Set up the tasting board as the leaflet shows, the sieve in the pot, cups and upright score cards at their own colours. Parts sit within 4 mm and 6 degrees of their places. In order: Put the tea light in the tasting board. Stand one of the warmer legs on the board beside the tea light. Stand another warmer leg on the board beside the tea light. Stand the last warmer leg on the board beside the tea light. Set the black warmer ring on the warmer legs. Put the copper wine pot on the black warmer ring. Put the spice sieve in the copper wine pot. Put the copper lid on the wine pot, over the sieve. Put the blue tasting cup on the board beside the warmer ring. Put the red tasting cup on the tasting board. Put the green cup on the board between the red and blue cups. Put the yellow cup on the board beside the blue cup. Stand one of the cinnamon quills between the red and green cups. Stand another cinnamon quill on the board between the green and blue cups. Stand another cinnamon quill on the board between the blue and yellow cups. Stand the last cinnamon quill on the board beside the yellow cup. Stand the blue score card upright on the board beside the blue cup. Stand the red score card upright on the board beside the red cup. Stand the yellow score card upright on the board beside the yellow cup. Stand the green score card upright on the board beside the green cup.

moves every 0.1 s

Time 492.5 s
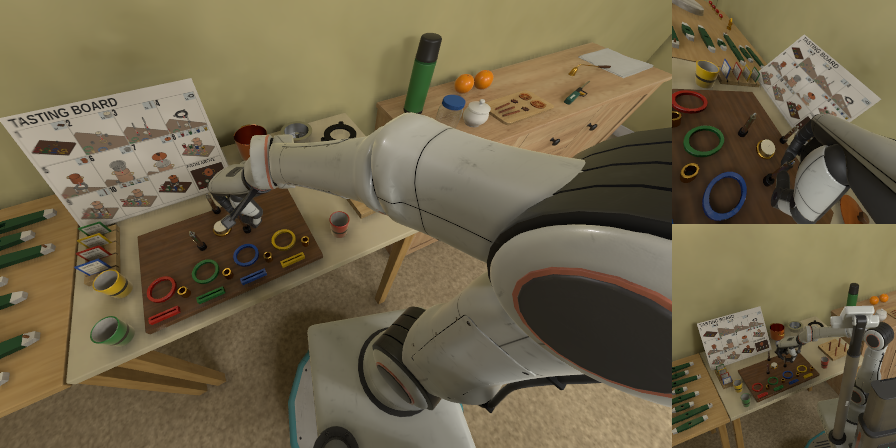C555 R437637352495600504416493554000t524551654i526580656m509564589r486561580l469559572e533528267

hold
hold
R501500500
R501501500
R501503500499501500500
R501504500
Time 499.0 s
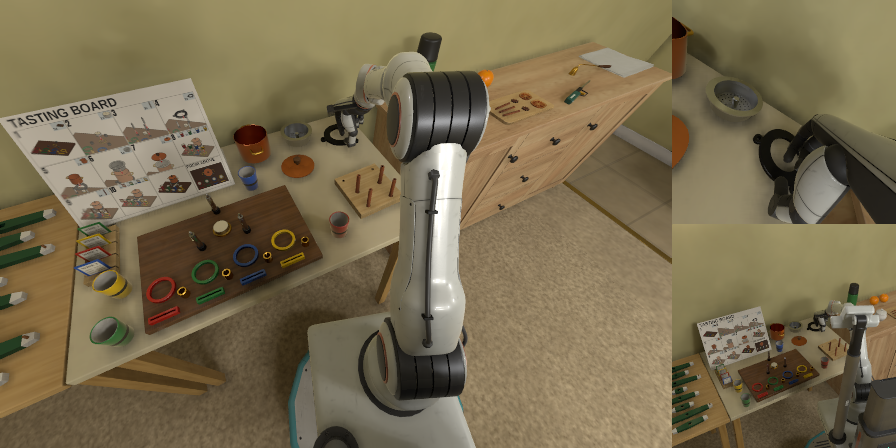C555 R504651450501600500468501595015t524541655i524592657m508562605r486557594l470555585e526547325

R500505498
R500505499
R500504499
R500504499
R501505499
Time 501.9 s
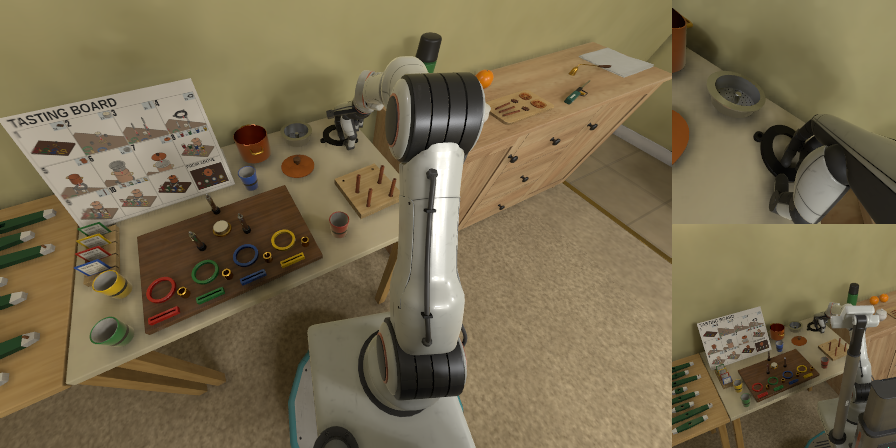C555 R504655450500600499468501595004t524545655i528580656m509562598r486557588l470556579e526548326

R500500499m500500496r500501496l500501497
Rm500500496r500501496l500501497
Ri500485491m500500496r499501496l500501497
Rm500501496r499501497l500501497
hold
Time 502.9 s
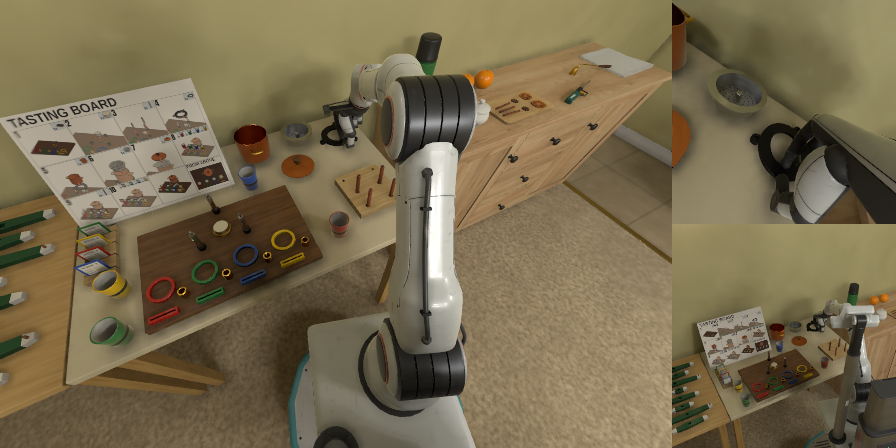C555 R504654450505600494468507595004t523546655i526580657m509564589r486560580l469559572e524550328

R499490502494500494500t503516492i503486492
R499490502494500494500i503485491
R498490502495499495500t502519491i502483491
R498490500495500495500
R500492495495501495500t503519492
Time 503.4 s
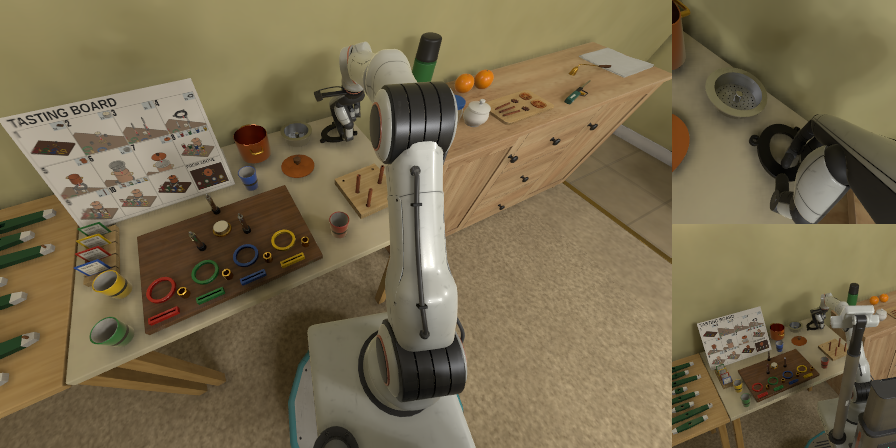C555 R504649450516597482470522593004t524546655i526579657m509564589r485561579l468560572e522555332

R501494487496501496500
R502496476498502498500
R504497467499503499500
R505498465499503500500
R504498465499502500500
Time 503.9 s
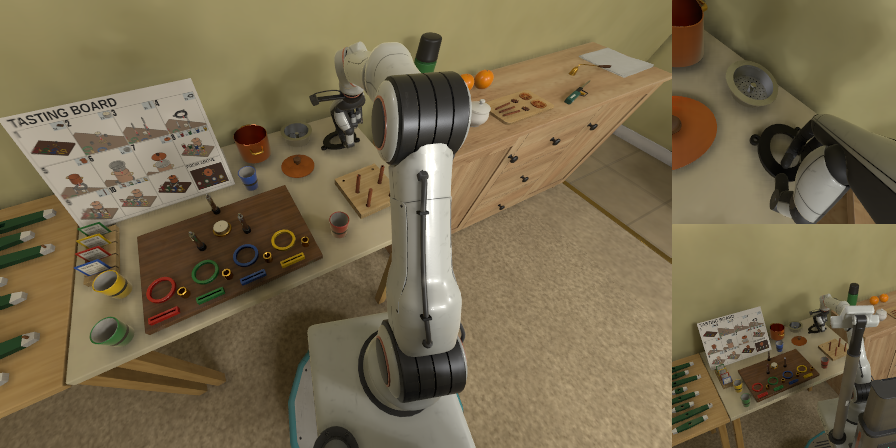C555 R506647437519596478475526593004t524547656i526580658m509564589r485561579l468560572e522547324

R504498465499502500500
R504498465
R505499466499501500500
R504499466499502500500
R504499466
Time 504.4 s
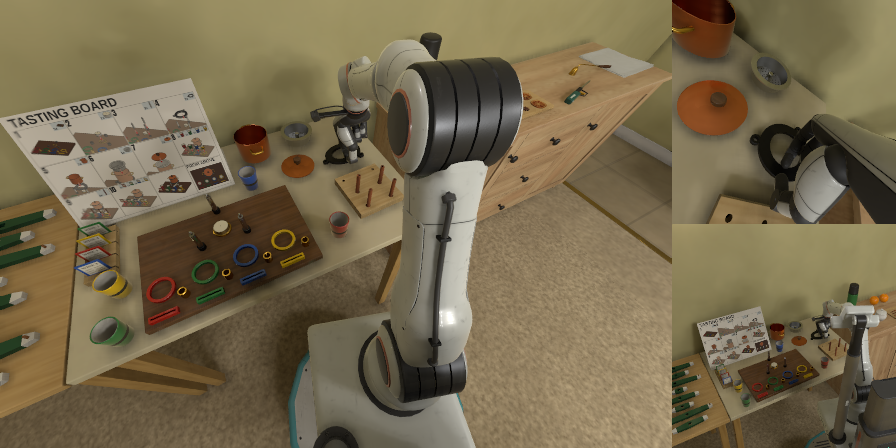C555 R508648418517596477478526594004t524547656i526580658m509564589r485561579l468560572e524537308

R504498470499501499500
R503498479
R502499487499500500500
R501499492
hold
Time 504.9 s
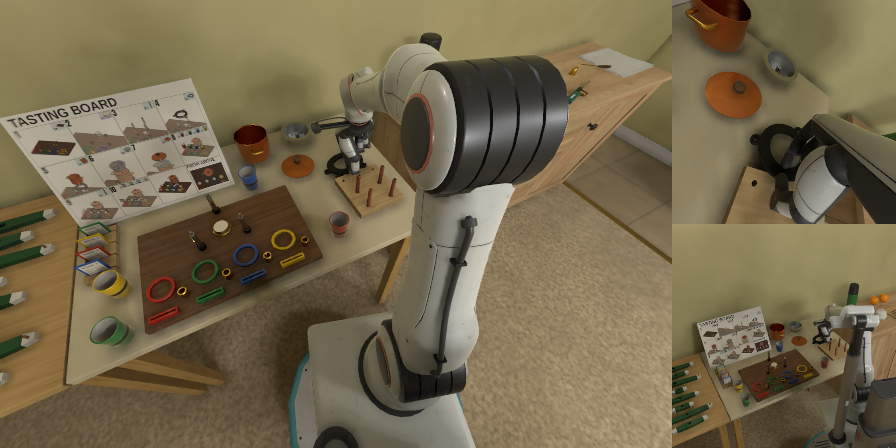C555 R509648408518596477479527594004t525547656i526580658m509564589r485561579l468560572e525533300

R500498498
hold
hold
R501500499501500501500
R501501499502500502500
R501500498502500502500
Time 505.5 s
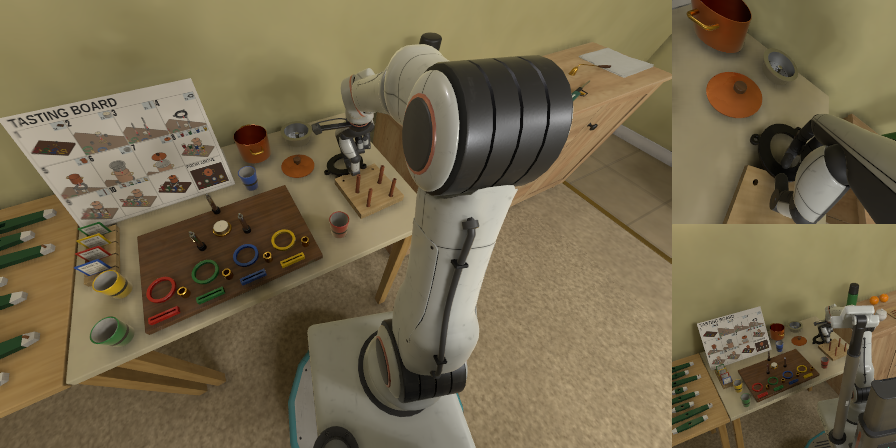C555 R509648407517596477479526594004t525547656i526579658m509564589r485561579l468560572e525533299

R501500498
hold
hold
R501500499t501509496i501491496
Rt500499500i500499500
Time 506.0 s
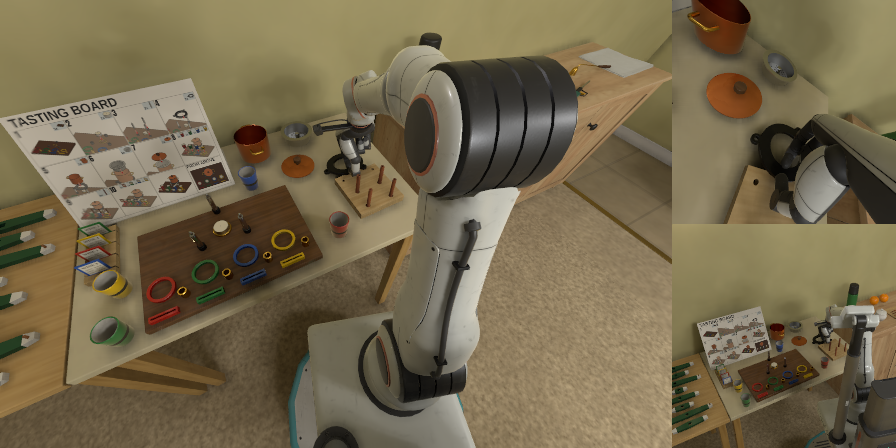C555 R509648407515596478479525595004t525547656i526580658m509564589r485561579l468560572e525533299

R501500499i500501500
Rt500498500i500502500
Rt500497500i500503500
Rt500497500i500503500
Rt500493499i499511499m500498506r500498505l501498505
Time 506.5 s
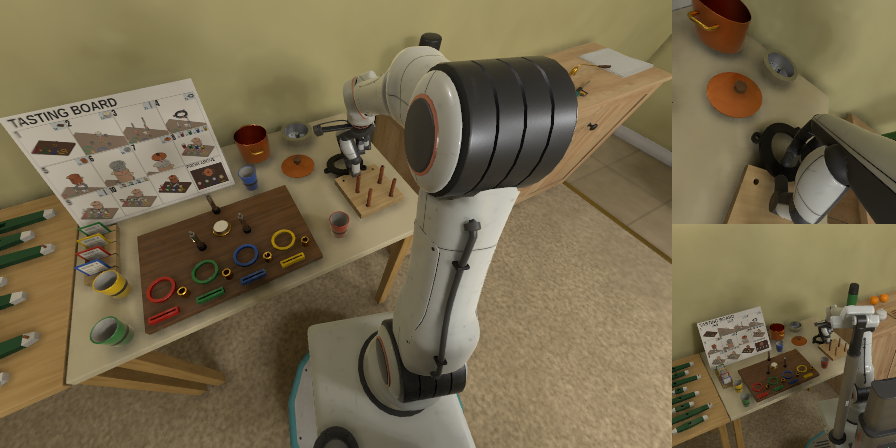C555 R509649407516596478479525595009t524543656i526583658m509564589r485561579l468560572e525533299

Rm500497510
Rt500498499m500498511r500497509l501497508
Rt500501500m500500509r500499506l500499505
Rt500502500m500501506r500501505l500500504
Rr500500503l501500502
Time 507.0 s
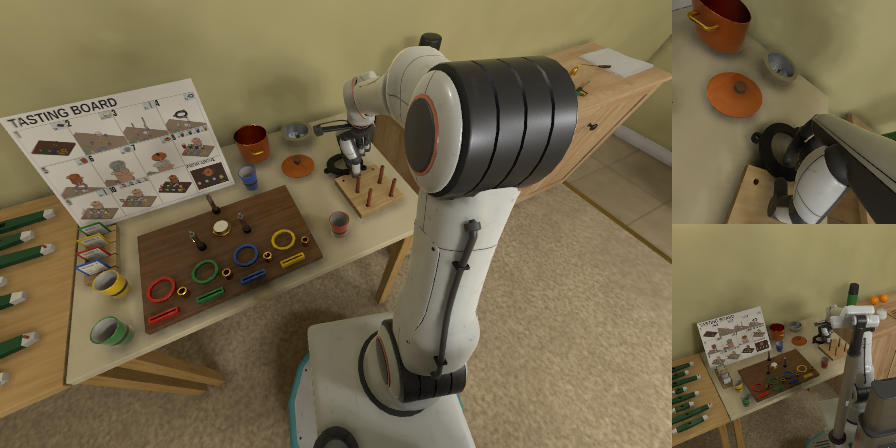C555 R509648407516596479479525595016t524540655i525593657m509562604r486559590l469557581e525533299

R500495499r500500503l501500502
R500487499m500500501r500499502l501500502
R501477499r500499502l501500502
R501468499l501499501
R500466500l500499501
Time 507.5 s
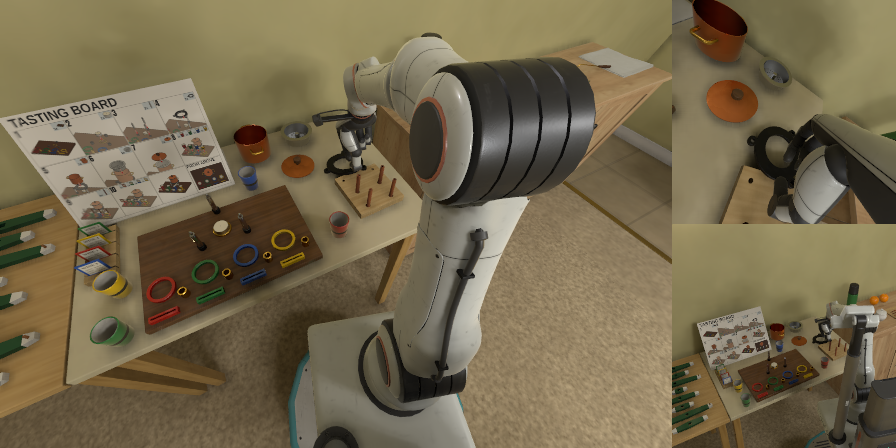C555 R509640407516597479479524595016t524540655i525593657m509562605r486557593l470556584e526532295

R500470500
R501478499
R501485499
R500492499l501500500
R500496500
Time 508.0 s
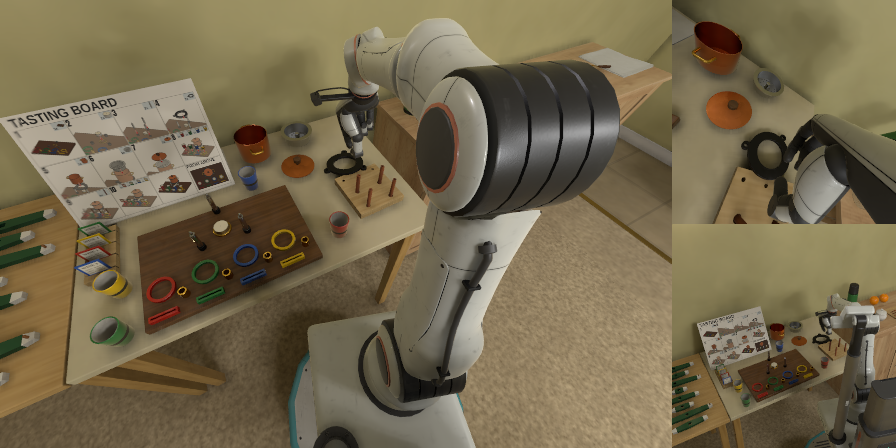C555 R509629408516596479479524595016t524540655i525593657m509562605r486557593l469555585e526531292

hold
R501498499
hold
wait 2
Rt500499501i499501502m500500501
Rt500491511i499513513m499501516
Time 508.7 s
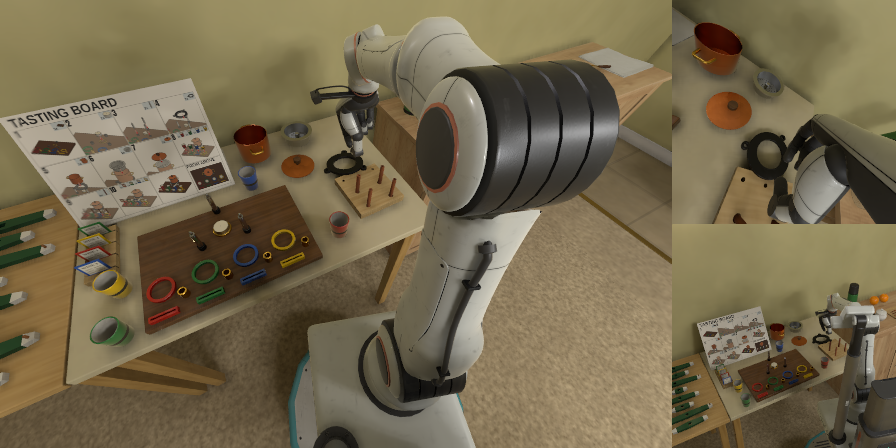C555 R509628408516596479479525595016t524540655i524594658m509562605r486557594l470555584e526531292

Rt499473521i501531521m498513545
Rt500457519i506545516m497553565
Rt500460508i507533505m500582550
Rt498473499i507515499m502568521
Ri505507498m503534502
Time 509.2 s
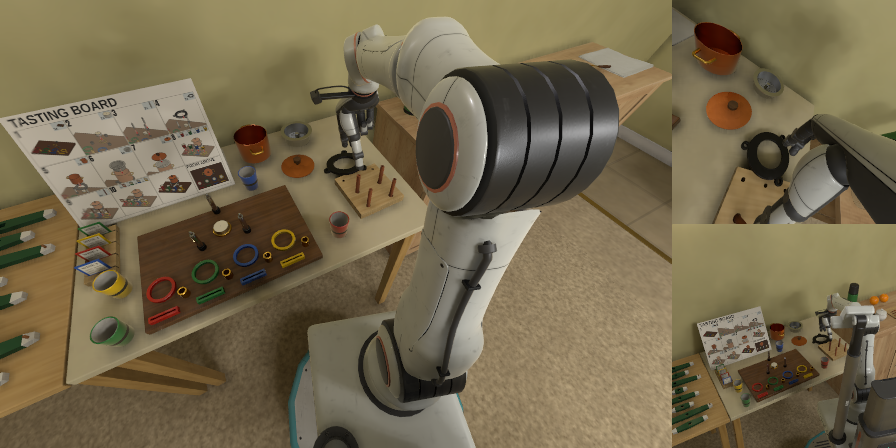C555 R509628408516596478479525595129t524489677i531640680m507639679r486557594l470555584e526531292

Rm502510499
hold
Rm500501500 B501504500
B502517500
R499500499 B504532500
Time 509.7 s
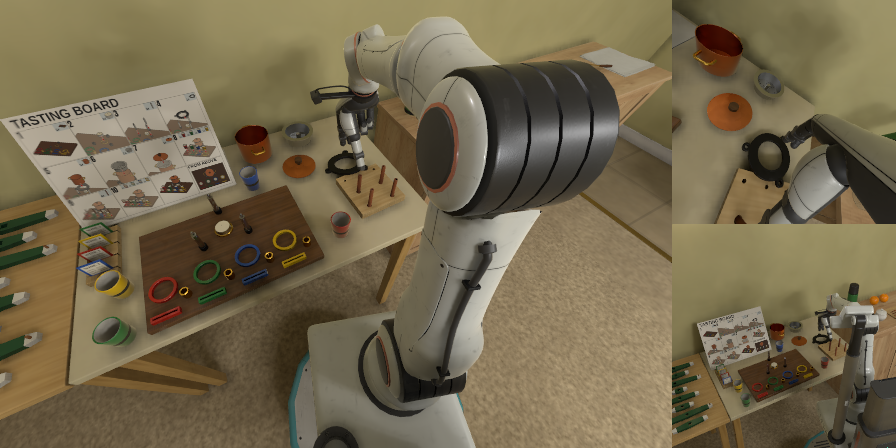C555 R508628407515596478479524595136t522485675i534649677m509649678r486557594l470555584e524531292

B505540500
B505538500
B503527500
B501512500
hold
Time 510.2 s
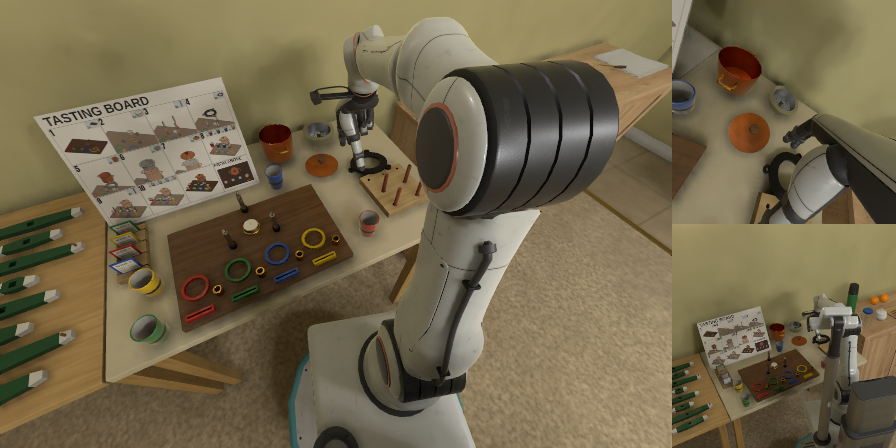C555 R513627402516596479479525595136t522485675i534649677m509649678r486557594l470555584e531530287

hold
hold
hold
hold
hold
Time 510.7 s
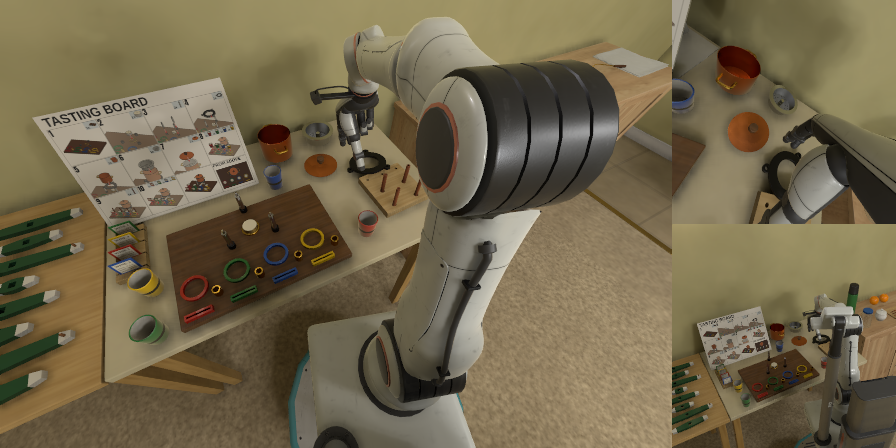C555 R513628402516596479479525595136t522485675i534649677m509649678r486557594l470555584e530530287

R502500501501503500500t499506501i500497501m500497500
R504501503502507499500i500495501m500495500
R506503505503511498500m500495500
R508504507504513497500t500503501i500499500m500499500
R509504508504515497500t501500500i500498500m500498500
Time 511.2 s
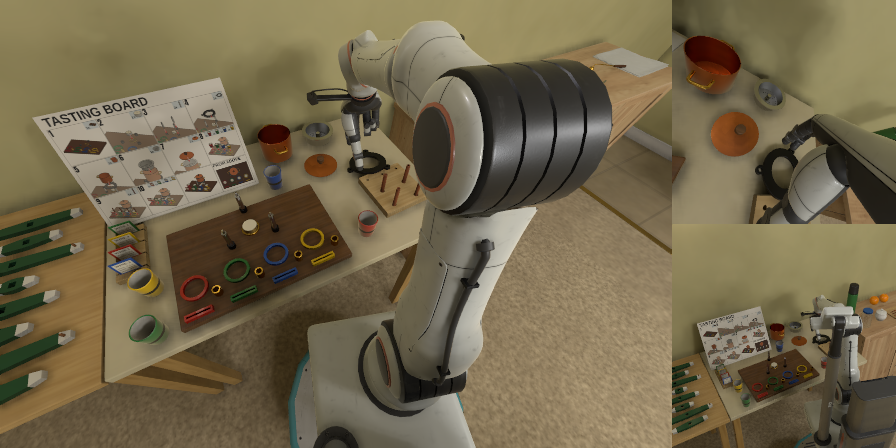C555 R516629405515597480497520598131t521492677i534644678m509644678r486557594l470555584e530530288

R509504509504516497500
R509505509504517496500t500499500
R509505509505517496500
R509505509505516496500
R509505508505516496500
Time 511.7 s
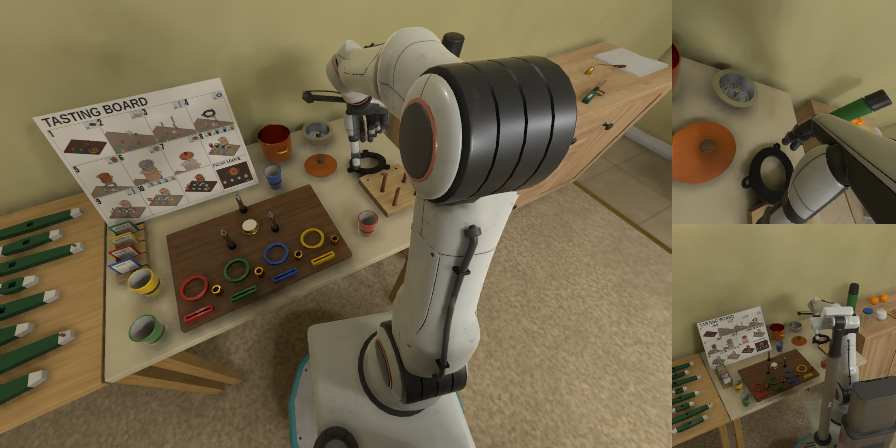C555 R521632411514598484529512595130t522491677i534642678m509643678r486557594l470555584e528531292

R509505508504516496500
R509505509504516496500
R508509508504514497500
R506511505503511498500
R504511502501506498500
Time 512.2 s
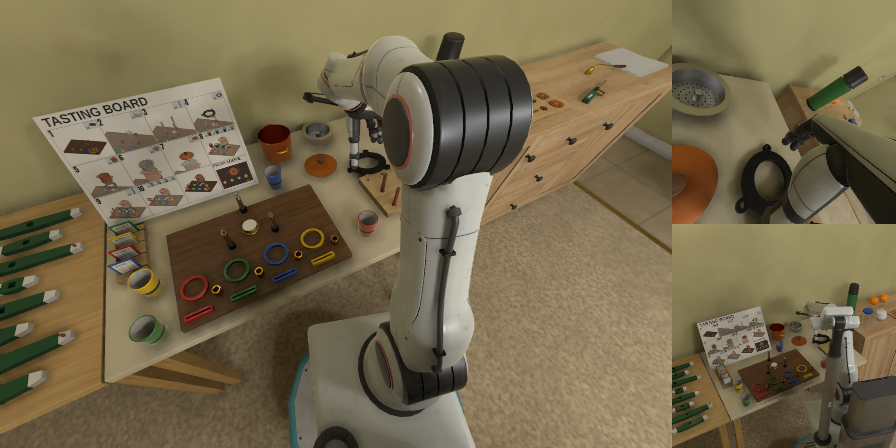C555 R525637415515598486553504585130t522491677i534642678m509643678r486557594l470555584e525534299

R502510501
R501507500
R501503499501500500500
hold
hold
